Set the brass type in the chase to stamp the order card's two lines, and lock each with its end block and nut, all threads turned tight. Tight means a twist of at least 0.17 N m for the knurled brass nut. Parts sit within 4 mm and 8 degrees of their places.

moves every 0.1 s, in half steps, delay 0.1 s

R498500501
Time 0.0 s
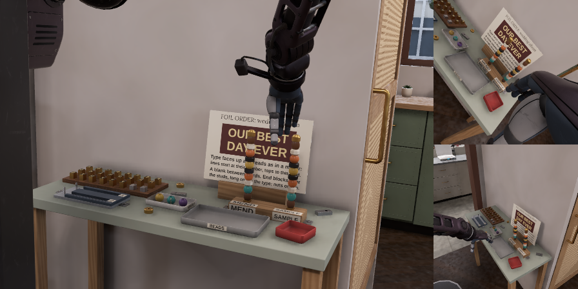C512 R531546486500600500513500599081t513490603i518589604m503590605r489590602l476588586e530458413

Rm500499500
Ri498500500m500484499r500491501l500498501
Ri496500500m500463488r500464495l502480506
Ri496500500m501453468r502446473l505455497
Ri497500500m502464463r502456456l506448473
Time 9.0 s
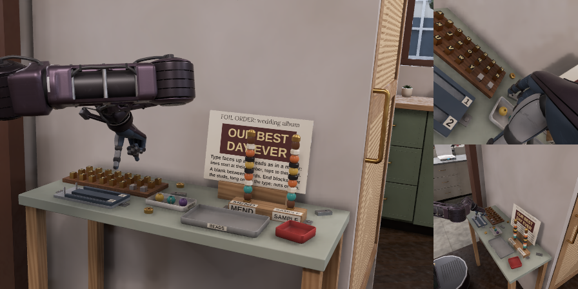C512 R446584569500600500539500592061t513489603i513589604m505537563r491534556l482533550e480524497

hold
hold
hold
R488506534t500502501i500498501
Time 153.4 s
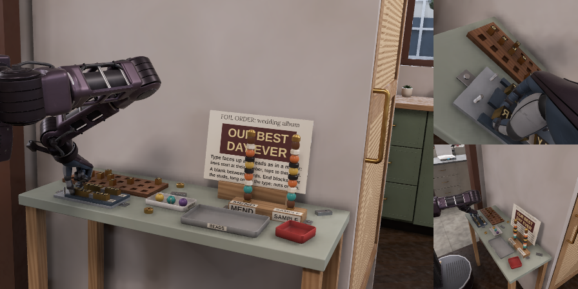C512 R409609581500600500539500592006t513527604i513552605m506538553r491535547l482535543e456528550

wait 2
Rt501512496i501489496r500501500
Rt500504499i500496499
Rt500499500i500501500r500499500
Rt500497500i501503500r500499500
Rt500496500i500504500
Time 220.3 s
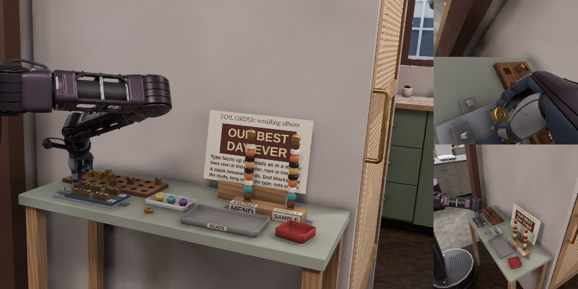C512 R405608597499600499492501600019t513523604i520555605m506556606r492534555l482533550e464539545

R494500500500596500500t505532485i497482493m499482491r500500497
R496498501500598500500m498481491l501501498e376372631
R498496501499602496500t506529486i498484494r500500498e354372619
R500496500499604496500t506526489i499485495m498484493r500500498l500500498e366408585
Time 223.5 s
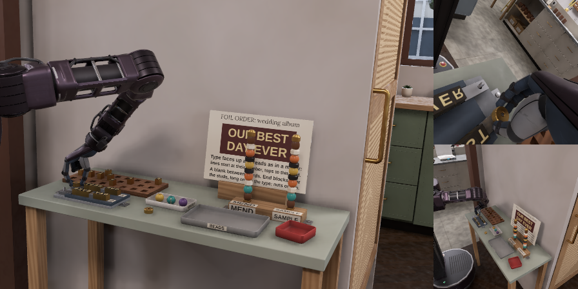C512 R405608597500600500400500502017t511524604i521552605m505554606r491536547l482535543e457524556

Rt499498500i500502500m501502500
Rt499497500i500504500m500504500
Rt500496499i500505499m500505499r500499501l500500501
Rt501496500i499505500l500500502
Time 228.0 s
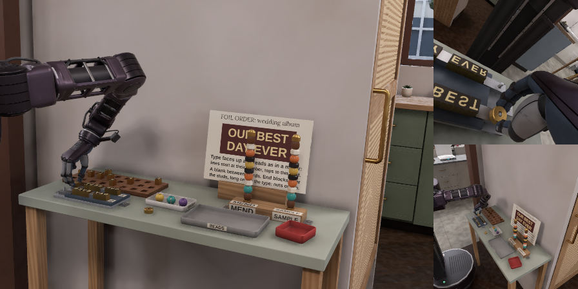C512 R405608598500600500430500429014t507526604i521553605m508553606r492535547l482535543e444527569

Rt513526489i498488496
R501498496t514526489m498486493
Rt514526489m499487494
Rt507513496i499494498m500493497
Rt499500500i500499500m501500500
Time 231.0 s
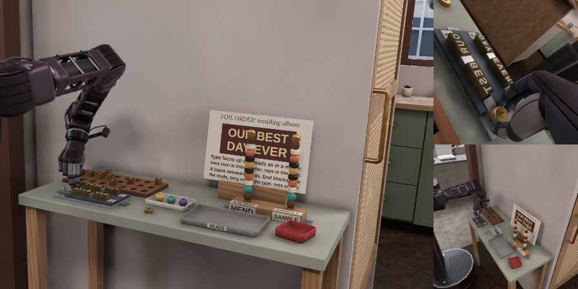C512 R405608597500600500501500400020t512523605i520554606m506556606r492534555l482533550e429523578

Rt506538479i497480491m499479489r500500497l501500498
Rt506540476i497478490m499478488l501500498
Rt506540476i496477490m501478488r500500498l501500498
Rt506538477i496476489m504483491r500500498
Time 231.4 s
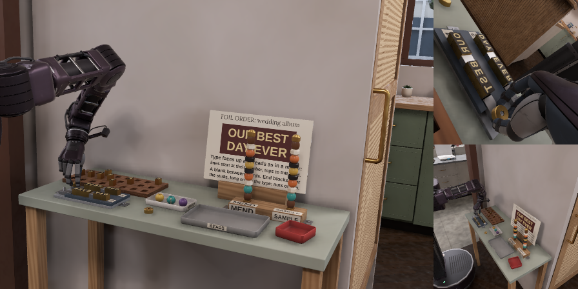C512 R405608598500600500501500400013t512527604i520555605m500550604r492534553l483533548e429523578

Rt505537479m503484491r500500498l500500498
Rt503533482i496479491m502485492r500500498l500500498
R507498498501506498500t501530485i497480492m500488494r500500498
R511498499501518498500t500526488i497483494m498491496r500500498l500500498
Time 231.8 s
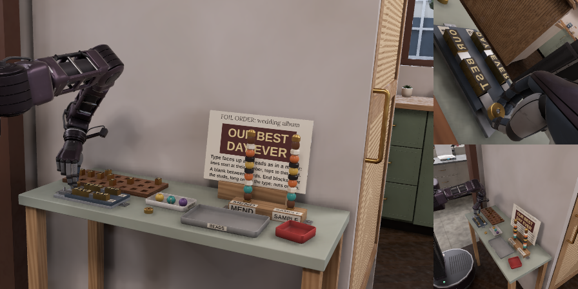C512 R403608597499600500500500400012t511528603i521555605m507550604r492534550l482533545e429523578

R512498501501528498500t509517493i497486495m498493497r500501498l500501498
R511498505501532498500t508501501i498490497
R509498505501532498500t508498502i499492497m500497498r500501499
R509500505501532498500t509499502i499491498m500494498r500501499l500501499
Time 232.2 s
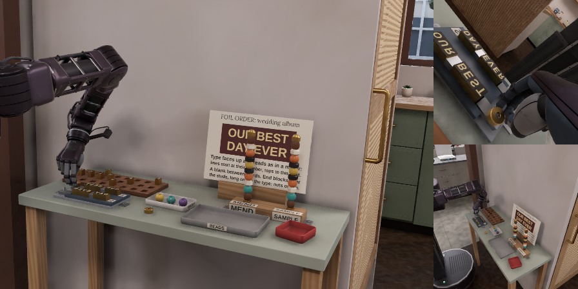C512 R404608597499600499483499402000t505543597i520551605m505548604r492534548l482534543e431524577

R509500505501534498500t508496503i499492498m500495499
R509500505501534498500t508495504i499494499m500496499
R509500507502534499500t508492505i499496499m500497499r499501499e530508483
R509500507502534499500t508490505i499497499m500498499r499501500e532512482
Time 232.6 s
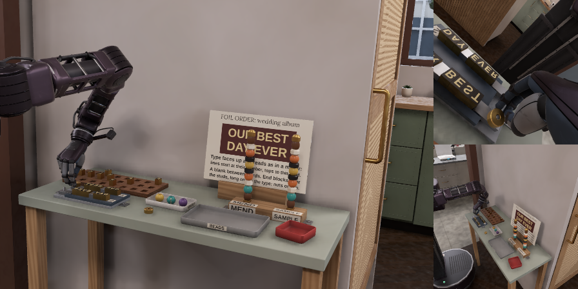C512 R404607596500600499462499408000t505544598i520550605m505548605r492535547l482535543e435524575

R509502505500534500500t508488505i499498499m500498499r500500501l500500501e530514483
R509504505500534500500t507487506r500499502l500499502e531512480
R509504505501532498500t507486506m499498499r500499503l501499503e528512481
R510504503501532498500t507485507i500499500r500499503l501499503
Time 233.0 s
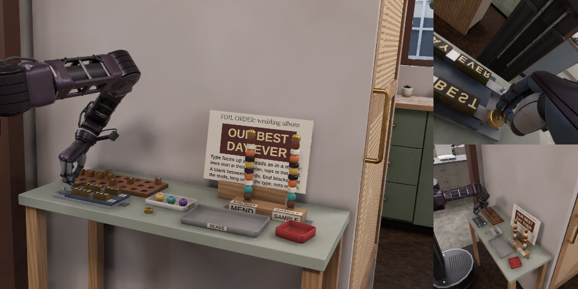C512 R404607597499600500442499418000t506545597i520550605m506550605r492535549l482534544e440526572

R510504503501526498500r500500503
R509504505500516500500m500498499r500500502l500500502
R509504505r500500502
Rl500500502
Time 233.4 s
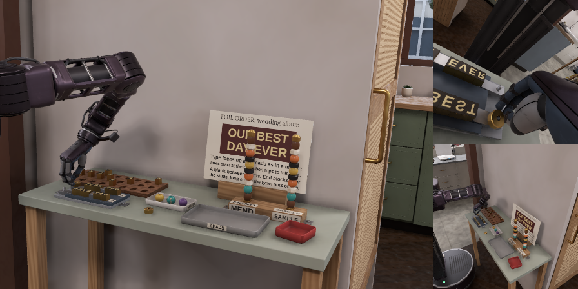C512 R404607597499600499431499427000t506545597i520550605m505551606r492535552l482534547e444527569

hold
Rt505484507r500500501
Rt505482507i500501500m500500499
Rt505478507i500506500m500505500r500500501l500500501
Rt504475507i500509500m500508500r500500501
Rt505472507m500507500r500500501
Rt506468508
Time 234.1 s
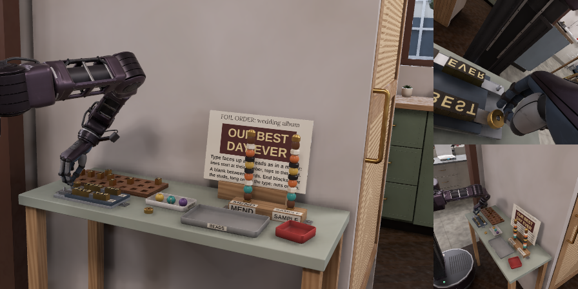C512 R404607597499600499431499428000t507544597i520555605m505555605r492534554l482534549e444527569

R508508502501500498500t508467506r500499501
Rt508469504m500501500
Rt508467504
Rt509466504
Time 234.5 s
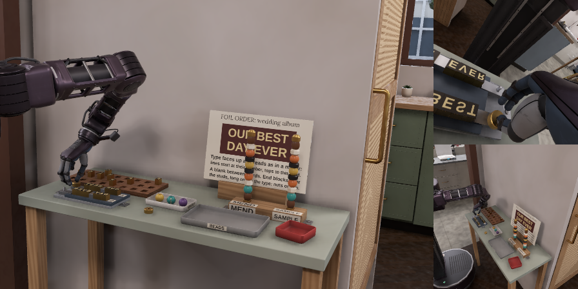C512 R404606596499600500431499427015t511532600i520559605m506559605r492534555l482534549e444526569

R511508505t508464503
R511502505t509463503
R512496508501494498500t509463502
R512494508500458500500t507467500
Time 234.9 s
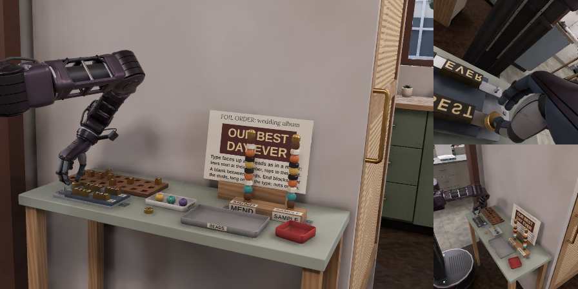C512 R403606596500600500431500427023t514524603i520559605m506560605r492534555l482534549e444526569

R499492504500418500500t496509500
R492492500500392500500t493522501e429484546
R494498500501392498500t493523501e416468547
R498508499499428498500t497513499
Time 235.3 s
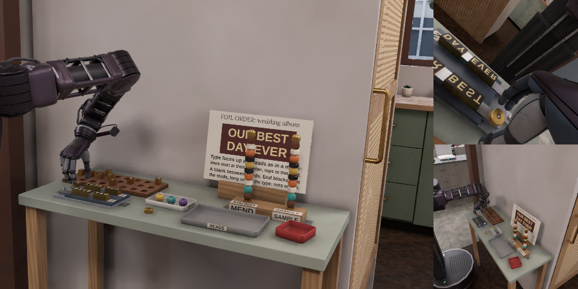C512 R405605597499600500469500405041t516506605i520559605m506560605r492534555l482534549e437525574

R498520499
R501518498500494500500
hold
hold
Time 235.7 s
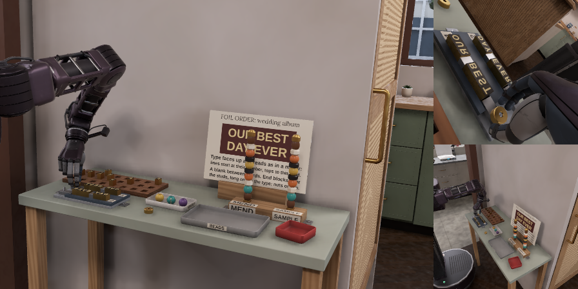C512 R405608598500600500501500400028t513519604i520559605m506560605r492534555l482534549e429524578

R496498499
hold
Rt499509500i500495500m500494500l500499501
hold
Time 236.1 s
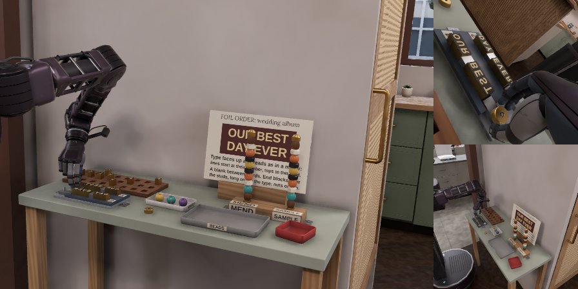C512 R405608597500600500501500400028t513519604i520559605m506560605r492534555l482534549e429524578

Rt500503500i500495500m500494500
Ri500497500m500498500
Rt502517494i499491497m499491496r500500499l501500499
Rt504534485i498484494m499483492r500500497l501500498
Rt506543475i497479491m499478488
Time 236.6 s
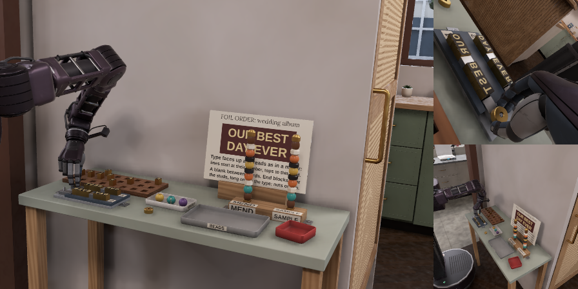C512 R405608597500600500501500400019t513523604i520554605m505555606r492533555l482533550e429523578

Rt506542474i496479490l501500498
Rt506541475m499478488r500500498l501500498
Rt507537479i493486494m501479489r500500498
Rt506532484i492492497m501482491r500500498l500500498
